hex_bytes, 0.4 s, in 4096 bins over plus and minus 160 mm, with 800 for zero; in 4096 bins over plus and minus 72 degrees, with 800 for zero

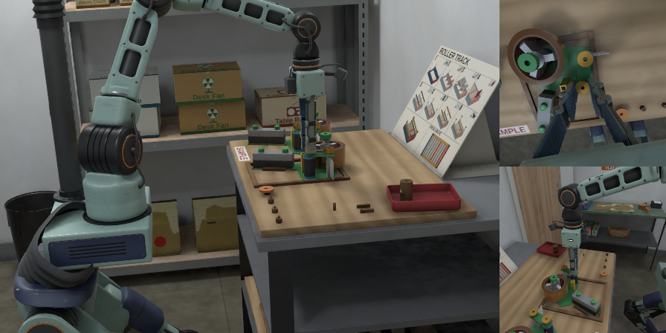R 117 506 1730, 0 100 0, 22 0 -98, 23. Base. Camera 614, -2 31 95, 100 5 0

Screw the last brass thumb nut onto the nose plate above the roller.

7FE7FB8027FE80080BB95800800800
